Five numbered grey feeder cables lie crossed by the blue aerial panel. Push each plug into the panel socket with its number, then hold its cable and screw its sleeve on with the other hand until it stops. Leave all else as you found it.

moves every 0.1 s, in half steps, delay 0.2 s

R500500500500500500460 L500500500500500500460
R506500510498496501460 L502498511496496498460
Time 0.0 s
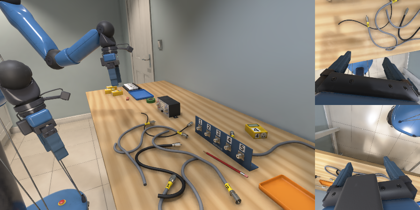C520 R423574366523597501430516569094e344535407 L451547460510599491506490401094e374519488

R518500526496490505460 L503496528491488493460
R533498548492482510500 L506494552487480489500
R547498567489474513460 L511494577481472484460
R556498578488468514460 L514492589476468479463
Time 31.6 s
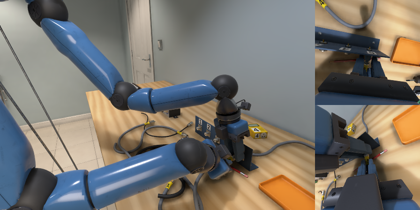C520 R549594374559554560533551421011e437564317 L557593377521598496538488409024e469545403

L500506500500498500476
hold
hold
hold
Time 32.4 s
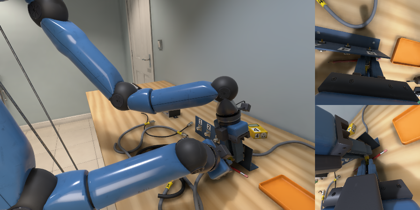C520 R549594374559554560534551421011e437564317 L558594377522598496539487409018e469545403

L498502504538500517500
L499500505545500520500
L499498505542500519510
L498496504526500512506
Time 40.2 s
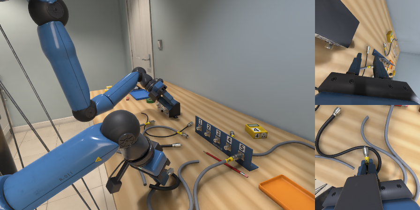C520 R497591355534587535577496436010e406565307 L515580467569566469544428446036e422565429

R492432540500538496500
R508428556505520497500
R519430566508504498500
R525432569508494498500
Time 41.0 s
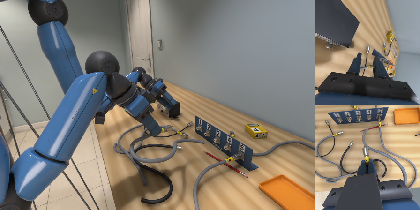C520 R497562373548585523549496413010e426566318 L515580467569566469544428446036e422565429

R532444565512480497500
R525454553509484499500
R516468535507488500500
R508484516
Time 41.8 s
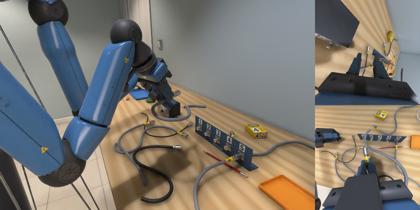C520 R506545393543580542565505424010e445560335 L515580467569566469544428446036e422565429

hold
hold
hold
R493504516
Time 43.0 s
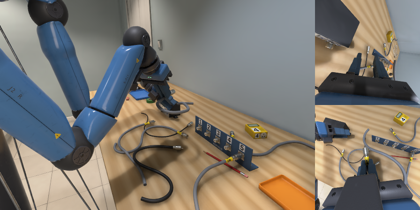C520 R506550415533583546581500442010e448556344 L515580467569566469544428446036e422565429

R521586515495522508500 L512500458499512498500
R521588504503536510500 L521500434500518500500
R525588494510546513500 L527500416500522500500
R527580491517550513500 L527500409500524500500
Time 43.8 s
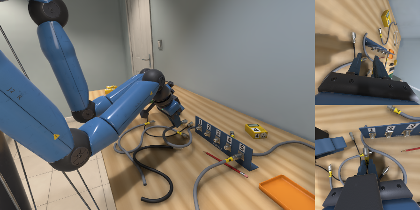C520 R516585422536586536551514415010e445557343 L522581443561565455531428438036e423565427

R526516508504508500500 L501500495
R514506503
R504500500
hold
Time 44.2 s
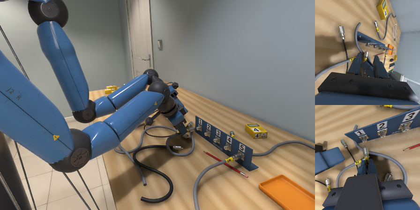C520 R522593423540584536539521410010e447557343 L524580437559565451527428436036e424565426

hold
hold
hold
hold
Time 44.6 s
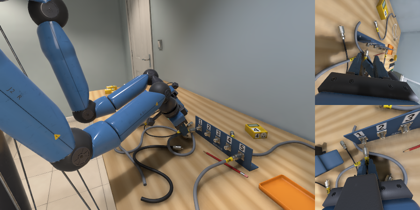C520 R523593423540584536538521410010e447557343 L524581437559565451527428436036e424565426

hold
L500500500
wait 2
R498498501498500501500
R501496502499500505500
R501496502498500508500
R504498502497500507500
R507498503
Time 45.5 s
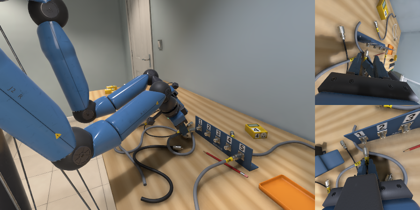C520 R523593423538585536538521410010e448556343 L524581437559565451527428436036e424565426

R508498502
R508500502
R508500502
R508498502
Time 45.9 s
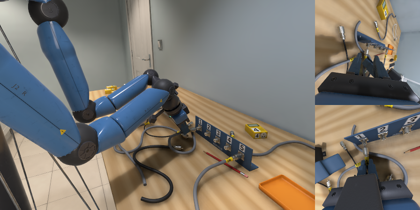C520 R524593424536587535538521410010e450555345 L524581437559565451527428436036e424565426

R510498505
R513498506
R516498507 L501500502
R516498507
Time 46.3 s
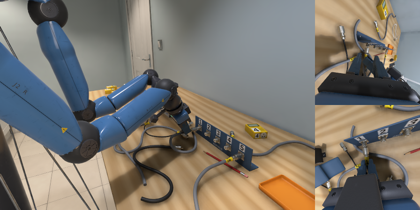C520 R525593424535587534537521410010e451554346 L524580437559565451527428436036e424565426

R519496508
R521496508
hold
hold
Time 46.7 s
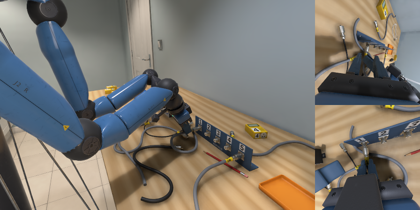C520 R526593425534588534537521410010e453553347 L523580437559565451527428436036e424565426

hold
R509496504
hold
R509498504502502496512
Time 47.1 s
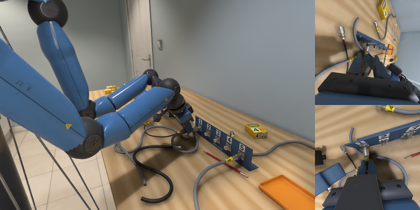C520 R528593425534587534537521410010e453552348 L524580437559565451527428436036e424565426

R504498502
R500498500 L504504500501502502489
L514512492502506508500
L525522483504510514500
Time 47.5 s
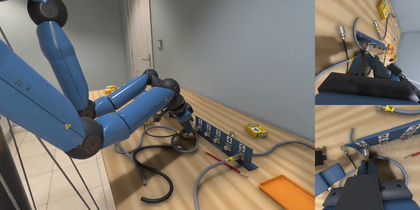C520 R528593425535587535537521409010e453553347 L524580437559565451527428436036e424565426

L534532475506512517500
R498500501502500499500 L537536473506512517500
R498502501516504492500 L532534476503510512500
R497504502532510488500 L523528479499506505500
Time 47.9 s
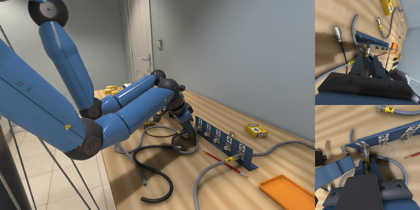C520 R528593425536587535537521409022e453553347 L529585433549571449529432432025e431564429

R495504499544514483500 L515524482496502500500
R493502500550516479500 L511520484495500499500
R495502499547514481500 L505512490
R496502498537510484487
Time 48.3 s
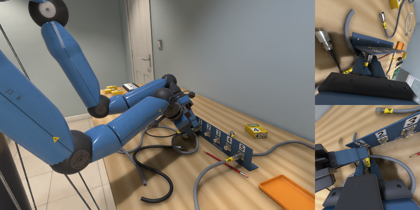C520 R527593426546574549534537413022e446558339 L535592429542574447529434431025e437562430

R499500498521506492500
R498500501508502498500
hold
hold
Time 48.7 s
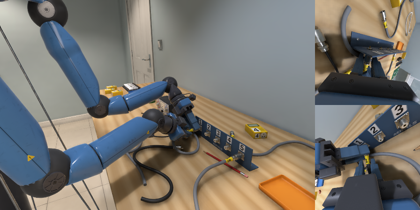C520 R526594425557553562532556423022e438563331 L535594427542573446529433432025e437562430

hold
hold
R501500502
R503500501
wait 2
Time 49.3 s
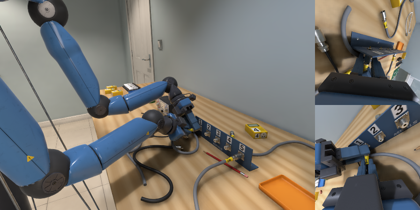C520 R526594425557553563532556424011e438563331 L535594427542573446529433432025e437562430

L502500499500500500488
hold
hold
hold
hold
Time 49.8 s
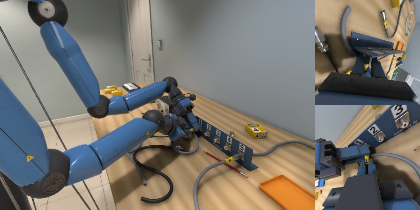C520 R526594425557553563532556424011e438563331 L535594427542573446529433432020e437562430

hold
L503500501512500504500
L507502503531500512500
L508502505549500519500
L506502506561500524500
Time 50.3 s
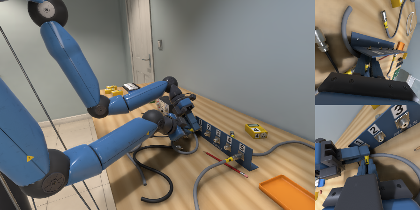C520 R526594425557553563532556424011e438563331 L535594427541576449530436429018e438562429

L506502506562500526500
L506502506556500523500
L506500506539500514510
L507500503516500504506
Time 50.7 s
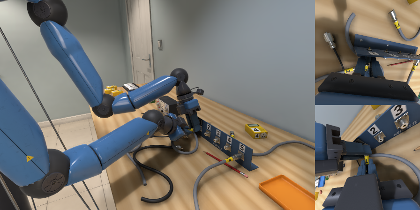C520 R526594425557553563532556424011e438563331 L536594428525596487538478410018e445560425

L507500503
hold
L498498504
L491494508
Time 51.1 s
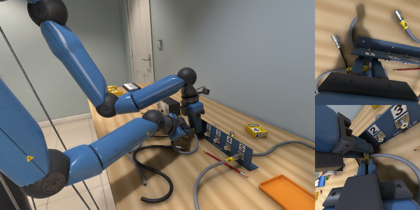C520 R526594425557553563532556424011e438563331 L536594429518598504539497408025e449559422

L492502510
L497520507
L501526497
L505516485
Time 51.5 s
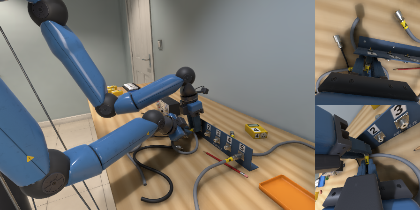C520 R526594425557553563532556424011e438563331 L536594429519598503539496408025e448559422

L506496482501500502500
L504476491
L501472502
L495484515
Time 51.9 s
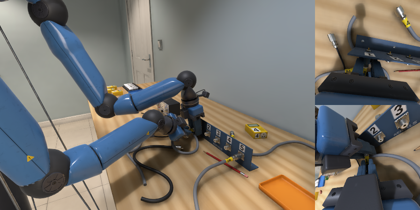C520 R526594425557553563532556424011e438563331 L536597428518598504539497408025e448559422

L492504519
L496524509
L502526499
L506514487
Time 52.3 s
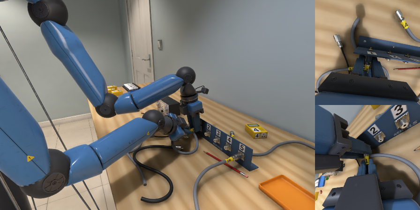C520 R526594425557553563532556424011e438563331 L535594429519598504539496408025e448559422

L509496483
L505476490
L499472503
L494484513
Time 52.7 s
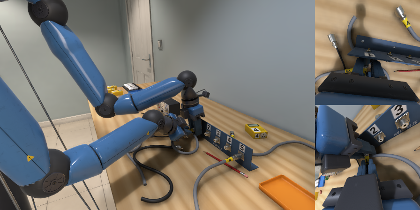C520 R526594425557553563532556424011e438563331 L536597428518598504539497408025e448559422

L491504517
L497524511
L502526499
L506514487
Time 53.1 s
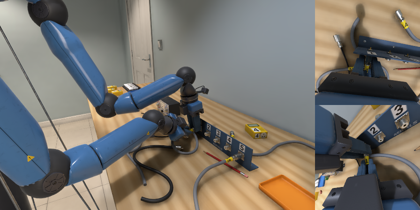C520 R526594425557553563532556424011e438563331 L535594429518598504539496408025e448559422

L508496481
L505476490
L499472503
L495482515
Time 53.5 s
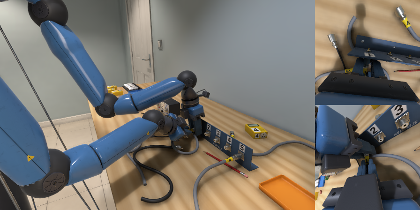C520 R526594425557553563532556424011e438563331 L536597428518598504539497408025e448559422

L491504517
L495524510
L501528497
L505516485
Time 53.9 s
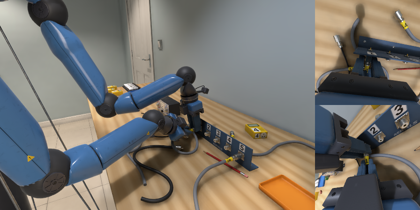C520 R526594425557553563532556424011e438563331 L536594429519598504539496408025e448559422

L506496482
L504476491
L499472503
L495482515
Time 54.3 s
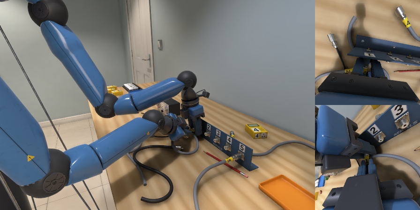C520 R526594425557553563532556424011e438563331 L536597428518598504539497408025e448559422

L494504518
L496524509
L501526497
L505514485
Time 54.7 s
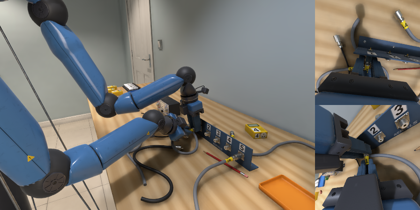C520 R526594425557553563532556424011e438563331 L536594429518598504539496408025e448559422

L506496482
L504476491
L499472503
L495482515
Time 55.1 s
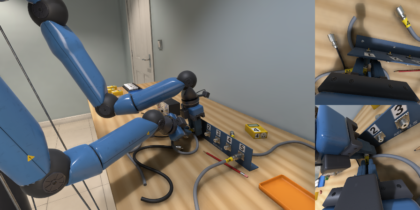C520 R526594425557553563532556424011e438563331 L536597428518598504539497408025e448559422

L492504519
L496524509
L501528497
L505516485
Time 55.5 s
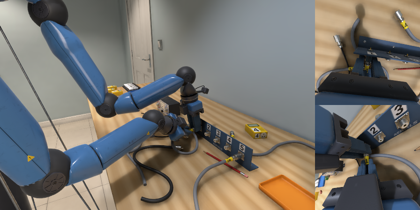C520 R527594425557553563532556424011e438563331 L536594429519598504539496408025e448559422

L506496482
L504476491
L502472499
L499482505
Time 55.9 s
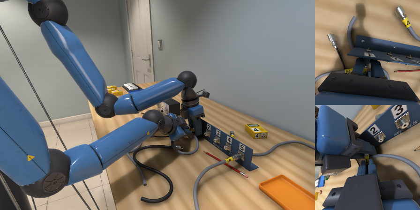C520 R527594425557553563532556424011e438563331 L536597428518598504539497408025e448559422

L497492507
hold
hold
hold
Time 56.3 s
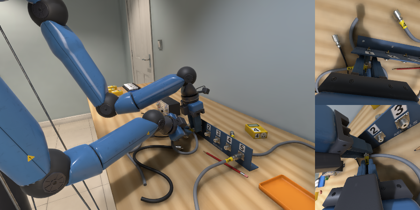C520 R527594425557553563532556424011e438563331 L536593428518598504539497408024e449559422

L496500509
L494504513
L496516509
L498528504
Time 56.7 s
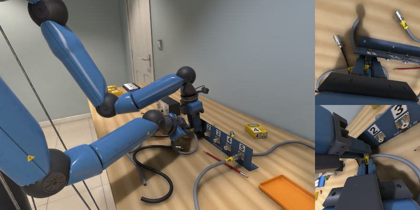C520 R527594425557553563532556424011e438563331 L535593429518598504539496408025e448559422

L501522495501498502500
L505508485
L505486485
L501472495
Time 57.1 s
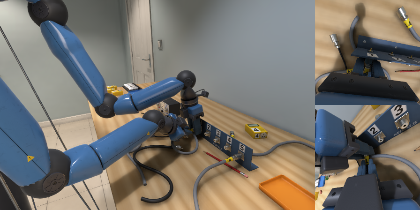C520 R527594425557553563532556424011e438563331 L536597429518598504539496408023e448559422

L496478509
L491494520
L493516516
L497528507
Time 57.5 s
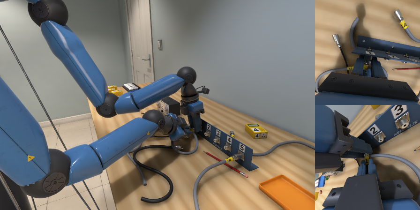C520 R527594425557553563532556424011e438563331 L536593429518598504539497408024e449559422

L501522495
L507508484
L506486487
L501472497
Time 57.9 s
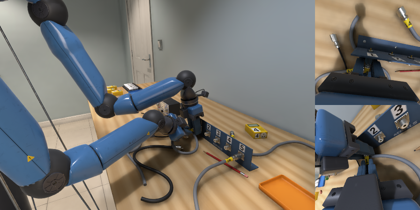C520 R527594425557553563532556424011e438563331 L536597428518598504539496408023e448559422

L496478509
L491494520
L493516516
L497528507
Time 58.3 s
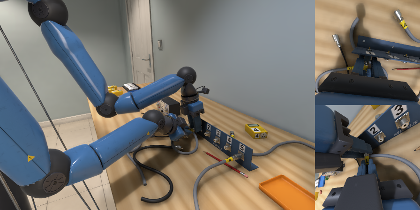C520 R527594426557553563532556424011e438563331 L536593429518598504539497408024e449559422

L501522495
L507508484
L506486487
L501472497
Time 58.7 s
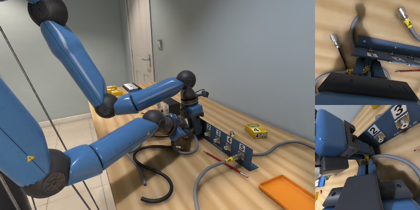C520 R527594425557553563532556424011e438563331 L536597428518598504539496408023e448559422

L496478509
L491494520
L493516516
L497528507
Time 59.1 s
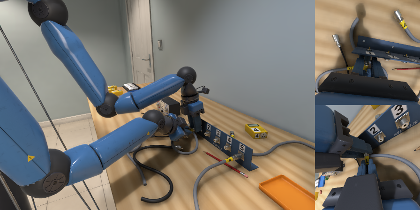C520 R527594426557553563532556424011e438563331 L536593429518598504539497408024e449559422

L501522495
L505508485
L506488487
L502472496
